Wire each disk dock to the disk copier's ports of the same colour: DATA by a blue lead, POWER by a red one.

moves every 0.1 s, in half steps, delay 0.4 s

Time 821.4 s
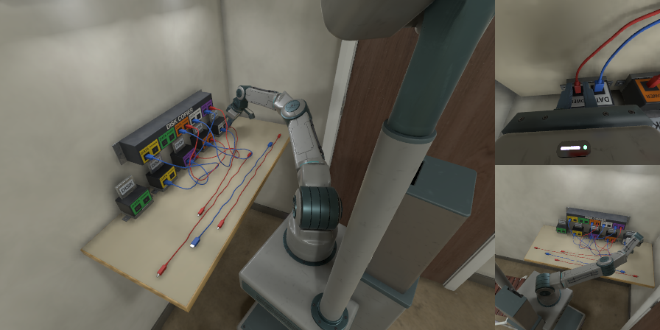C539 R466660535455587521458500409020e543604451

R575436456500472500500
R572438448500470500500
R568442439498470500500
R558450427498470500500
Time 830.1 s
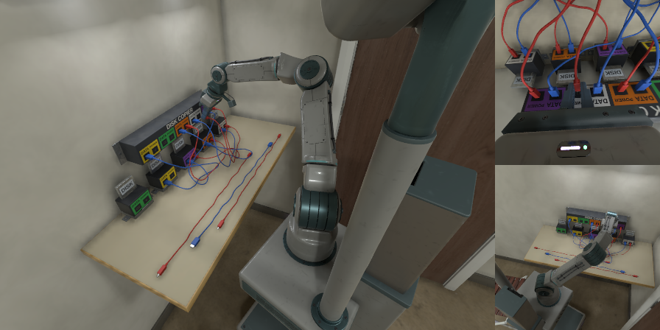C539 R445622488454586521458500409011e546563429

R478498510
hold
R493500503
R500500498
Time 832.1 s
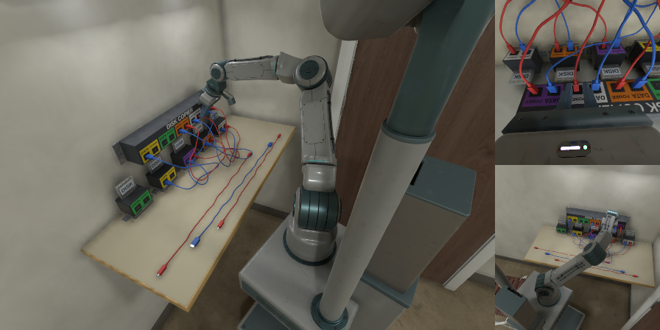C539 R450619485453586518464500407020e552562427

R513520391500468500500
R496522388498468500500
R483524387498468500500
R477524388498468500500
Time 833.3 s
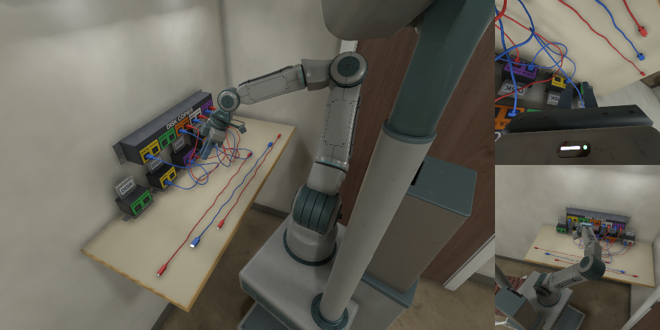C539 R453631417453587484533500405020e566559421

R474530394500470500500
R472530393500470500500
R472530393498468500500
R474530396498468500500
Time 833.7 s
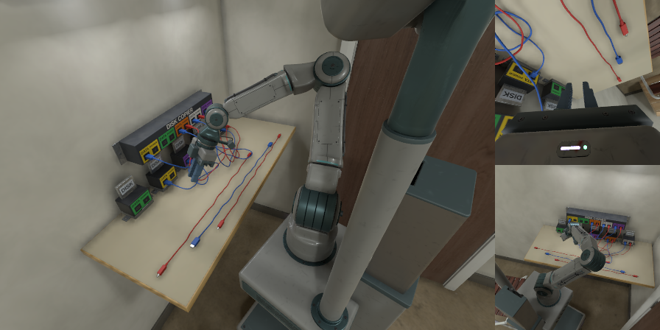C539 R446637394458587473554500416020e554559424

R473530398500470500500
R472532395500470500500
R470536397500470500500
R471540401500470500500
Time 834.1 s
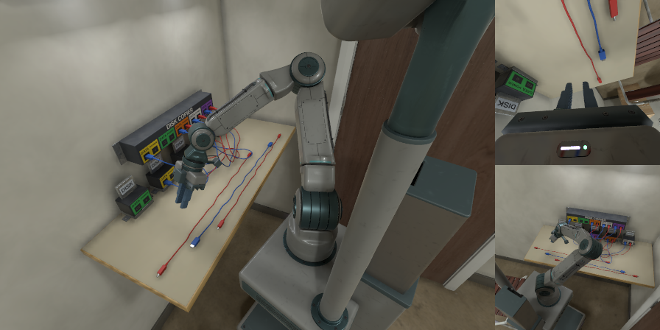C539 R440644371466587464572500431020e535560425

R475544414500474500500e401532486
R479550435500480500500e417534487
R487542461500488502500
R495520483
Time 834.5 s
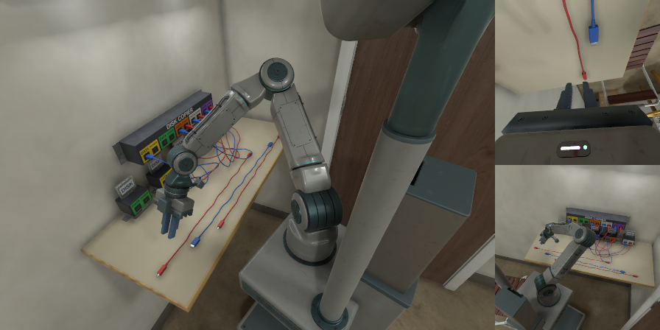C539 R434652348475587457586500449020e512563421

R501504496
hold
R500500500
hold
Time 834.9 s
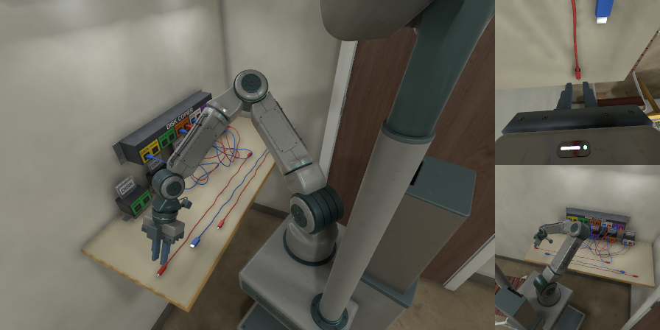C539 R431660338479587455591500458020e500568419

hold
R499522496
R497542491498500498500
R495540491
R497528495500502500500
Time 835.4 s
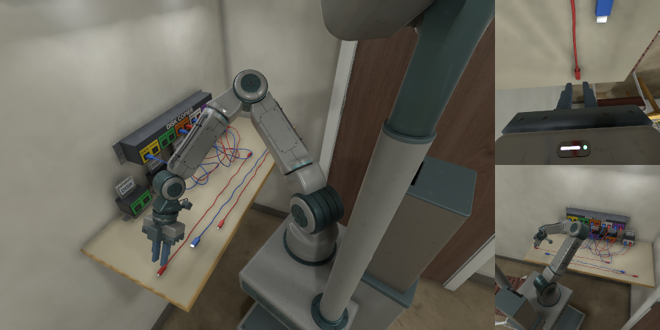C539 R431660338479587455591501458020e500568419

R500518498
R500512500
hold
hold
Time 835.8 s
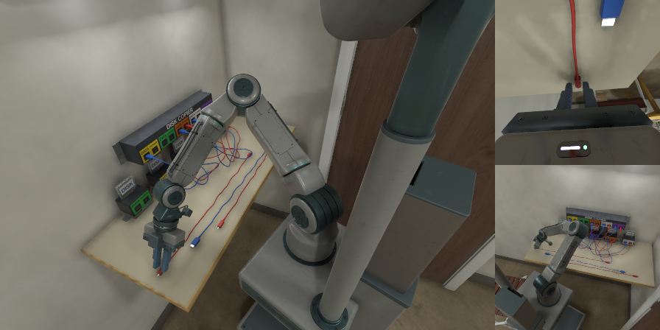C539 R430668337479587455591499458020e494570417

R500504500500500500480
hold
hold
hold
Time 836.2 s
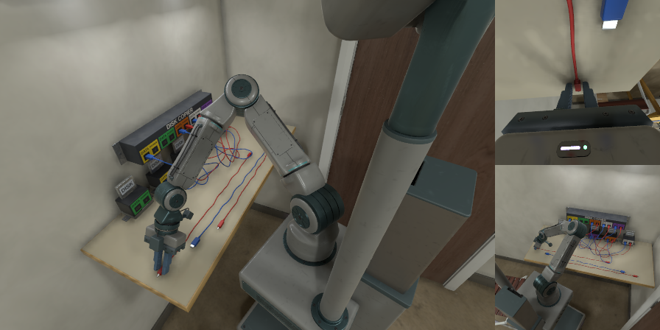C539 R430669336479587454591500457020e494570417

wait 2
R500494502
R501478506502504500500
R505452517500514500500
R512432533500524500500
R519430552500530500500
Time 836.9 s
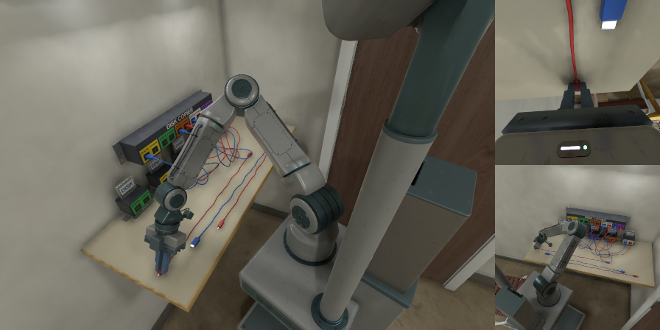C539 R430669336479586454591500457011e494570417

R527438568500534500500
R530452581500536500500
R531462589500536500500
R530468593500536500500e598476499
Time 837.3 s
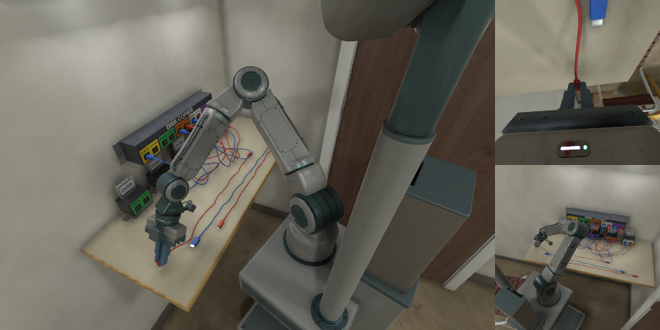C539 R432658342473587458584500446011e508560415

R532472595500538500500
R534474595500538500500
R532476595500536500500
R532480597500536498500
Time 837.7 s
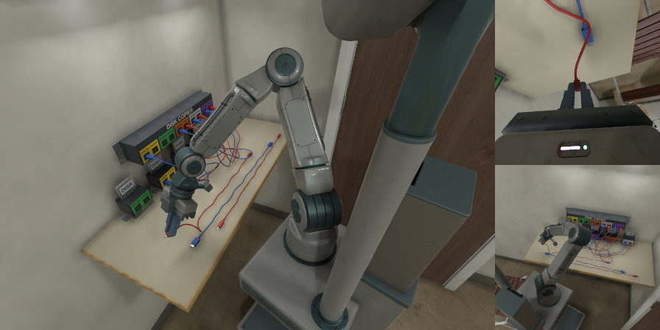C539 R438648360462587467566500425011e531551414

R529480599500536498500
R525482598500536500500
R517488598500538500500
R499502597500538500500
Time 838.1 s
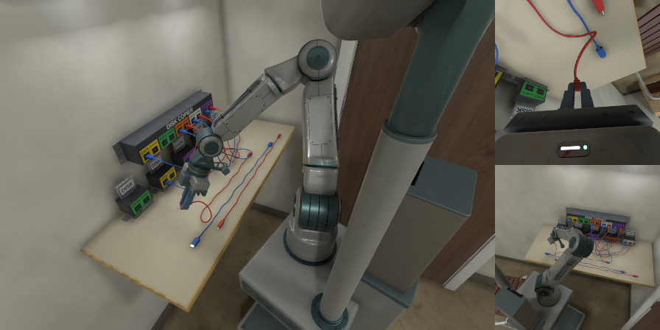C539 R445642381455586478543500410011e549548411

R482518592502538500500
R463536581502536500500
R449546568500536500500e406490491
R439552558500536500500e394500500
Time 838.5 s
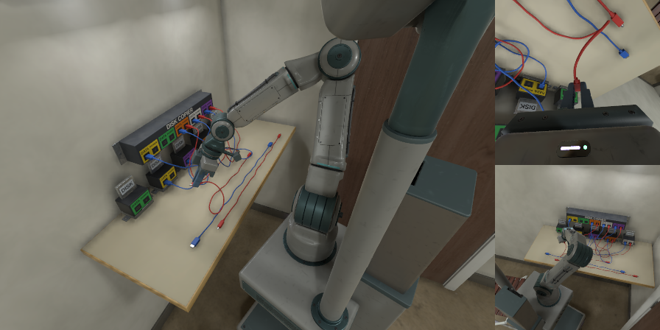C539 R450639403451587492516499401011e556546406

R436556552502536498500e392508501
R435554543502534498500e391514495
R437550536502532500500e393516485
R442540530502526500500e407516486
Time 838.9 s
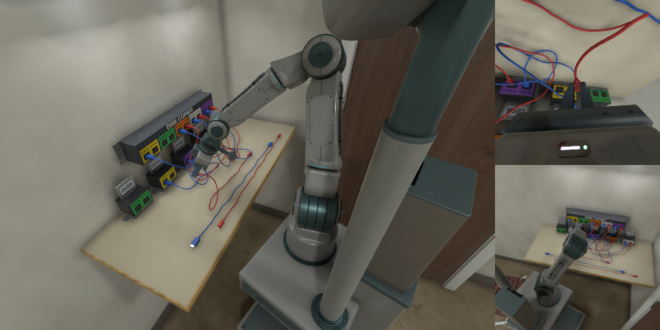C539 R441647420450587505488499401011e538545405

R449530525500518500500e428518493
R465518516500510500500e456516498
R482508507
hold
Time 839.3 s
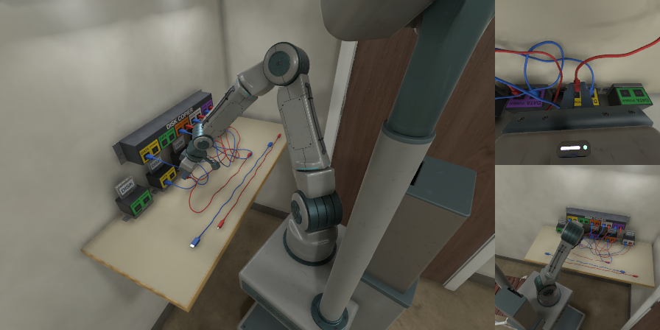C539 R428658429453587518464500407011e516548404

hold
hold
R491500505
R482500511
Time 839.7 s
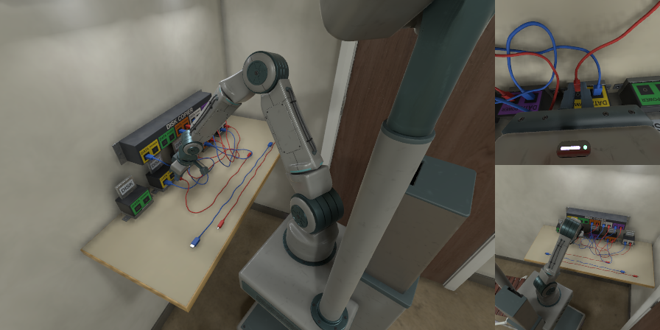C539 R421661432455587521458500409011e511551404

R478500512
R478498510
R476500512
R474502512
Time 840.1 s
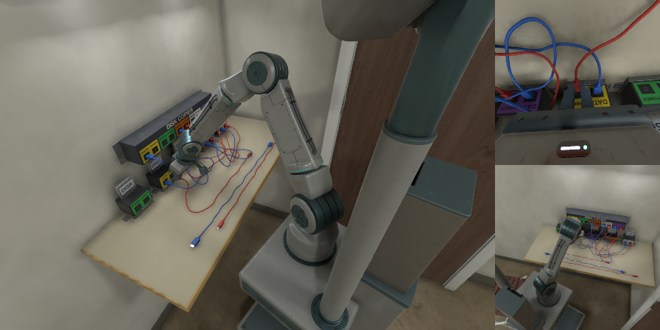C539 R419662433455587521458500409011e510552406

R478502510
R482502509
R491502505
R498502500
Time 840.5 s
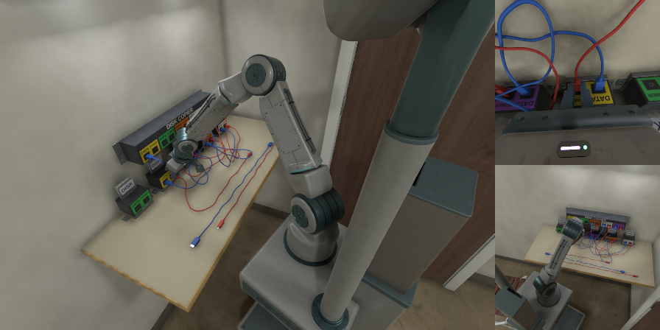C539 R417661435456587521458500409011e509554408

R500502500
hold
hold
R500502500500500500510
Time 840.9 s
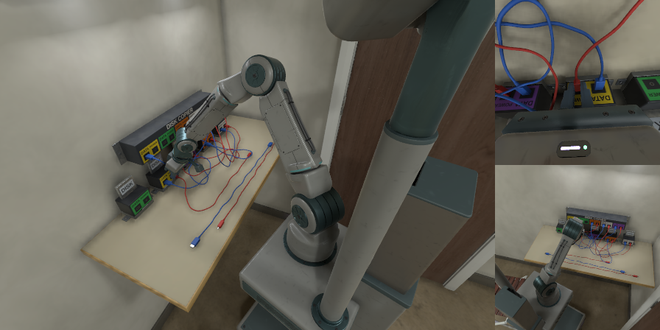C539 R417661435455587521458500409011e509553408

R500502500500500500509
hold
hold
R503494496
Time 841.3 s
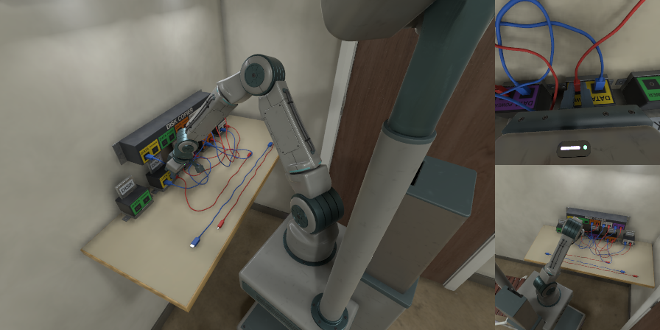C539 R417661435455587521458500409021e509553407

R511486494500502500500
R528472489500508500500
R550458480500518500500
R565448475500528500500
R576448473500534500500
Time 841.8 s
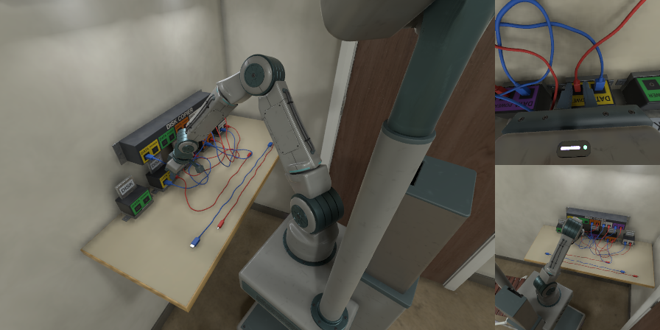C539 R417661434455587521458500409020e510552406

R581452476500536498500
R583454478500538498500
R586458483498538500500
R589462489498538500500
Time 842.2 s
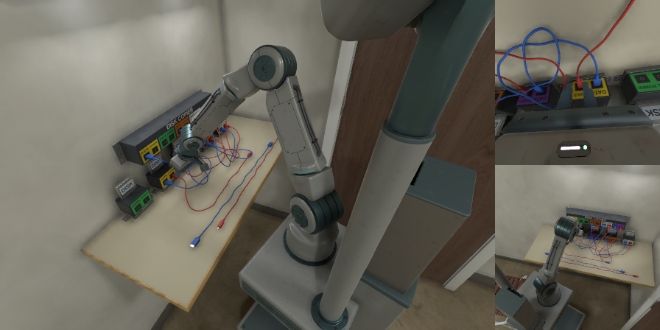C539 R429651430458586528444500417020e518541390

R593472500500538498500
R593484514500536498500
R588500530500536498500
R583514545500538500500
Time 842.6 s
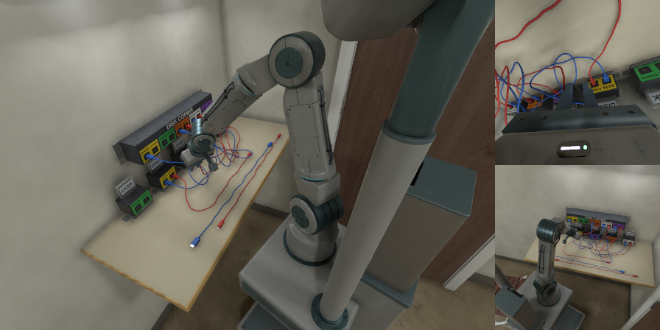C539 R448641425467586538423499436020e529534372

R577522556500538500500
R574526562498536498500
R572528564498536498500
R570528565500538500500
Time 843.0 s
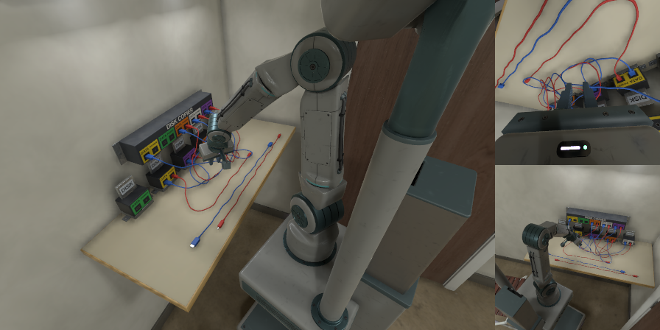C539 R467639430480586546408500460020e535533364

R567530567502538500500
R563532570502536500500e490512565
R556536571500536500500
R550540574500538500500
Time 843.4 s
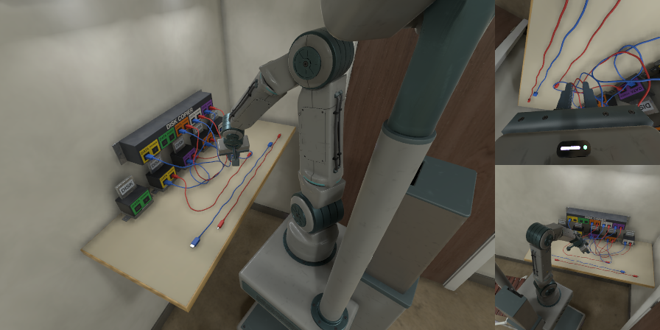C539 R484645443494587549401500487020e533534372

R533544575500536498500
R513544573500536498500
R492540566500530500500
R471530550500520500500
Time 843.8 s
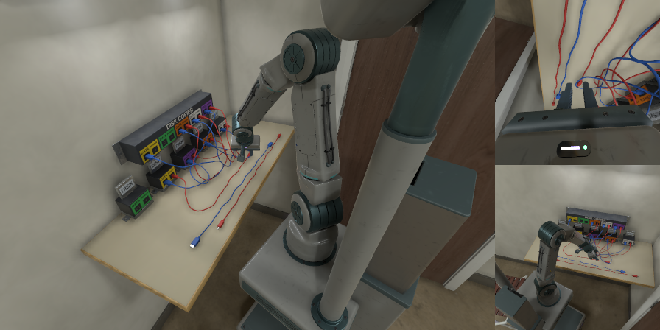C539 R497652459507587549401500516020e530537387

R470516531502510500500
R481506515
hold
R498500500500500500500
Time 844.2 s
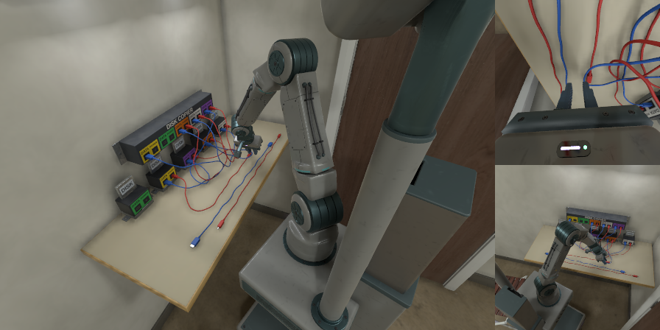C539 R498662474520587545408500539020e523546404

hold
hold
R500500500
hold
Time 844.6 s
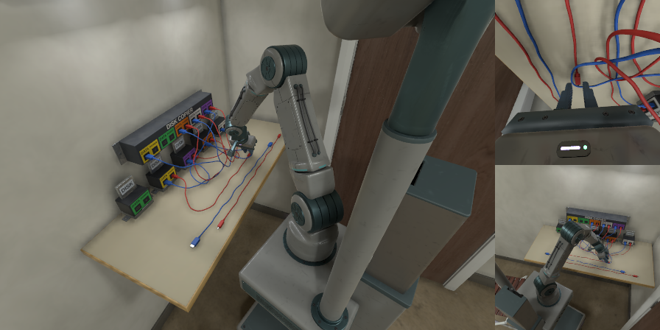C539 R495663477521587546409500542020e521547406

hold
R502510502
R503518505
R503520507
R503516507
R497510504
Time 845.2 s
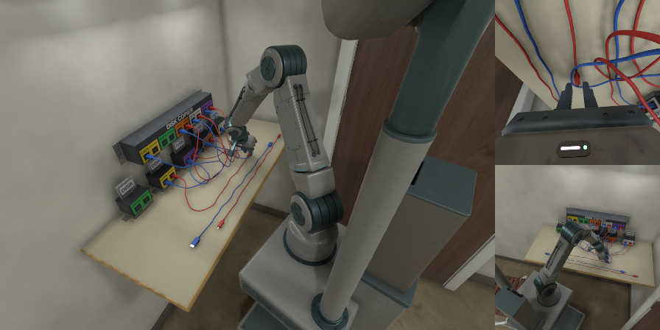C539 R495664477521587546409500542020e521548406

R491504505
R487500506
R485500505
R491506503
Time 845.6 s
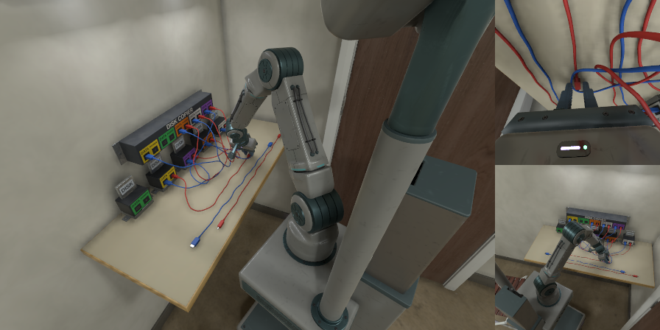C539 R495667479521587545409500542020e520550409

R500512500
R502512498
hold
R502510498498500500480
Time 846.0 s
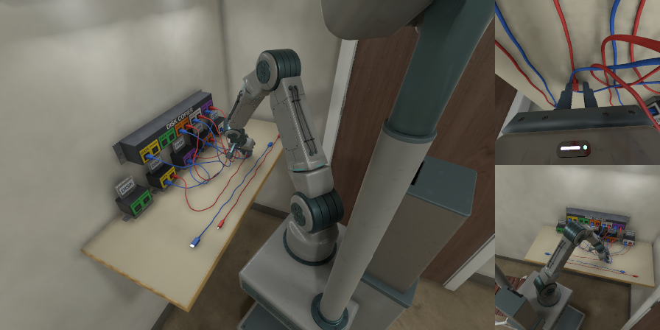C539 R492668480521587546409500542020e518551410

hold
R495510503500500502500
hold
hold
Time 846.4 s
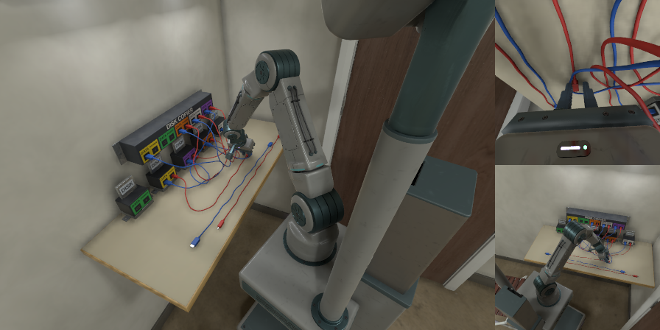C539 R493668479522586546409501542012e518551410

hold
R496498501500498502500
R496484501500494502500e520490491
R501456496500486502500
R509426485500478502500
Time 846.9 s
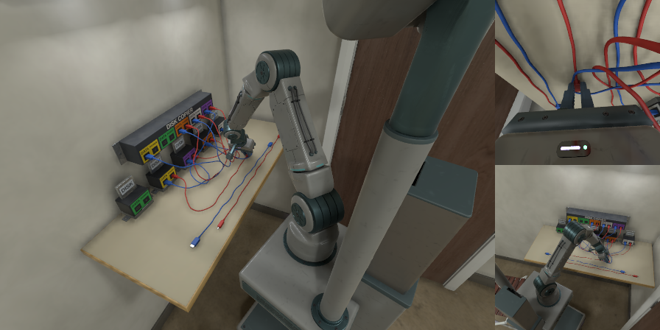C539 R493668479522586545409501542011e518551410

R505414472500468500500
R496418463500464500500
R482426452500464500500
R469434444500464500500
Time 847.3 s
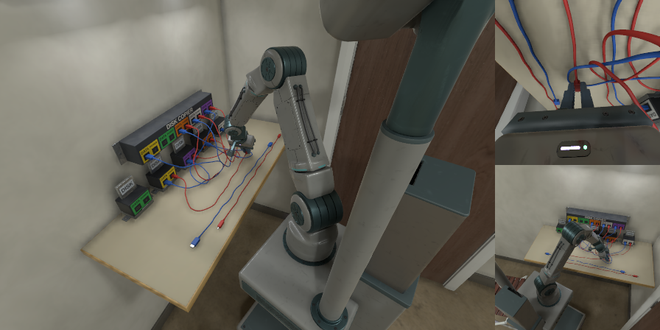C539 R493659478516587547405500533011e524546403

R454446441500462500500
R442456439500462500500
R436464436500464500500
R435468434500464500500
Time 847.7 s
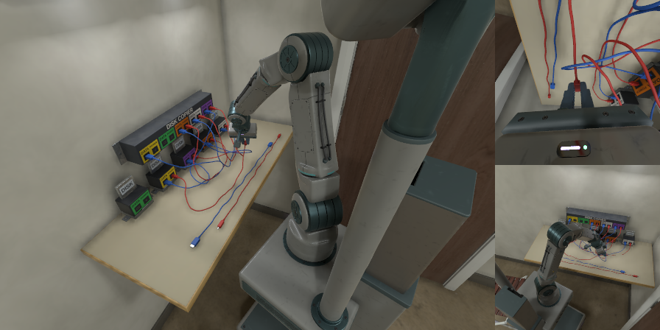C539 R490642468503586550400500506011e533537386

R434470436498462500500
R432472435498462500500
R432474435500464500500
R433474433500464500500
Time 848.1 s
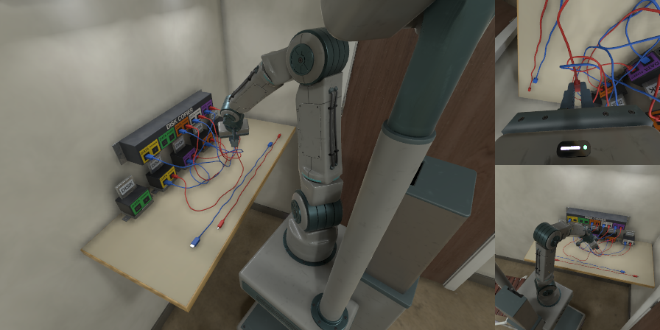C539 R477634453489586549403500477011e535534373

R431474433500462502500
R430476435498462502500
R425478440498464500500
R422482446500464500500
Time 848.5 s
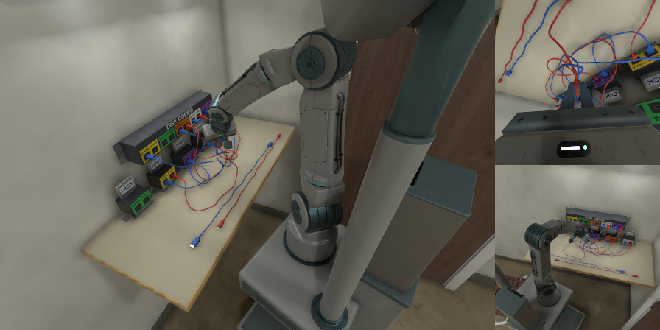C539 R462628439476586544413501451011e535533365

R417486455500462500500
R413490466500462500500
R409496486500464502500e471512574
R411500500500466502500
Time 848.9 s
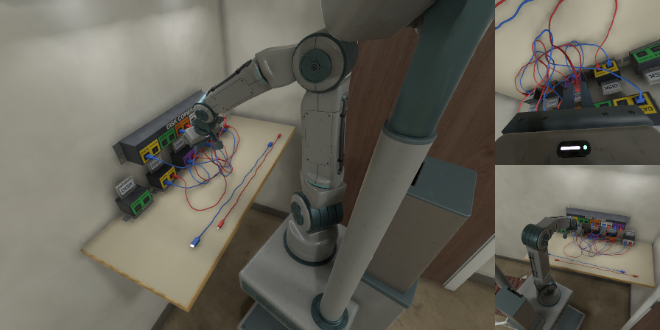C539 R446623425465587535430500429011e534533364

R427502511500476502500
R445502513500484500500
R468500509
R489500506
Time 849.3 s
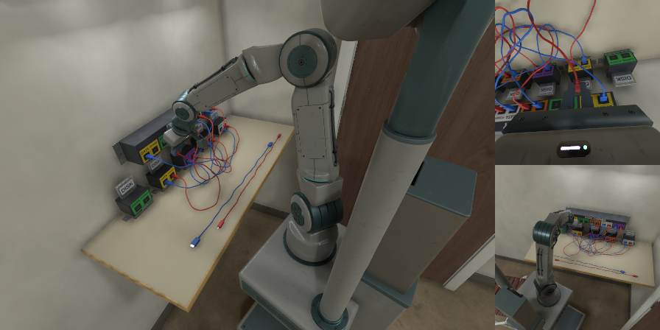C539 R427622421456587524452500412011e528536379

R498498502500500502500
hold
hold
hold
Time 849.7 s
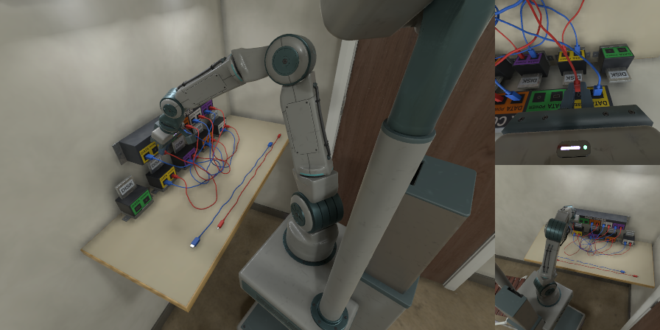C539 R418622423455587521458500409011e523538387

R491500503
R482500507
R478502510
R478500512
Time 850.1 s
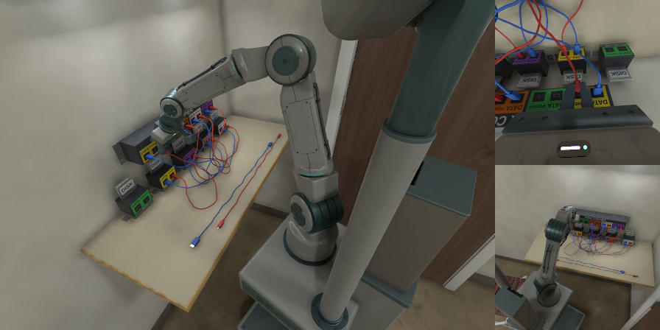C539 R418622423454586521458500409011e523538387

R478500512
R476502512
R482502509
hold
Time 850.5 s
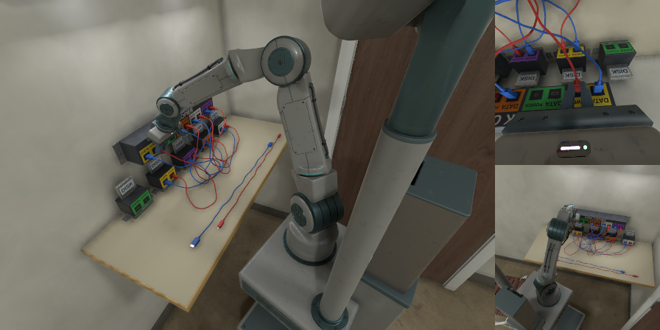C539 R415622425455587521458500409011e520540390

R491502505
R500502500
R502502500
hold
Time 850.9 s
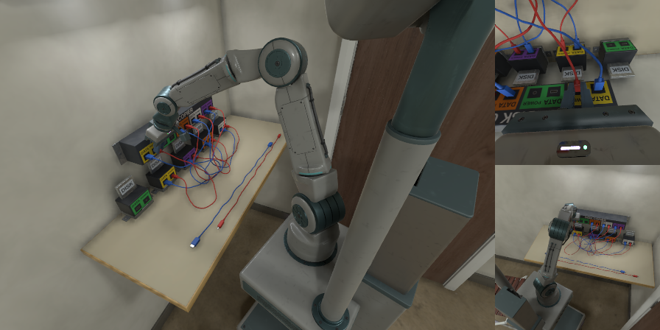C539 R414622425456587520458500409011e519541391

hold
R500502500500500500510
R500502500500500500509
hold
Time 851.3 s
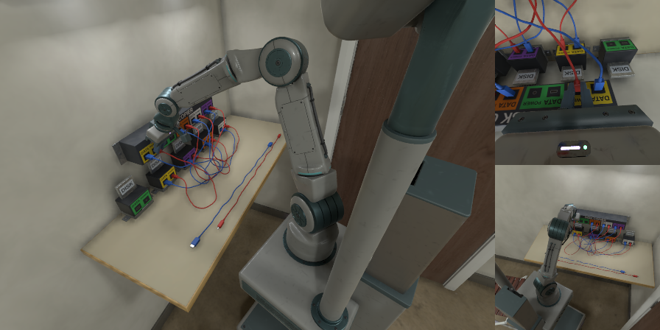C539 R414622425454586521458500409011e520540390

hold
R505494497
R513486494500498500500
R529482485500490500500
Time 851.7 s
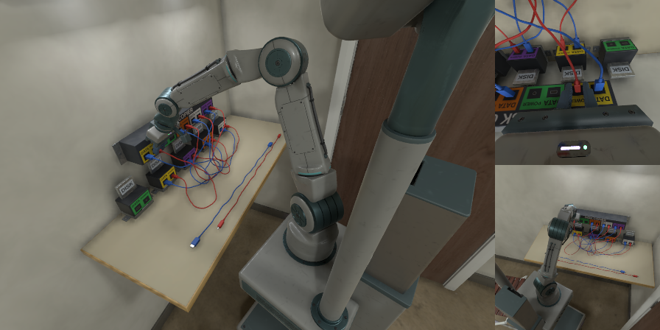C539 R414622425454586521458500409020e520540390

R545484475500478500500
R555490467500470500500
R560502462500464500500
R557514455500462500500
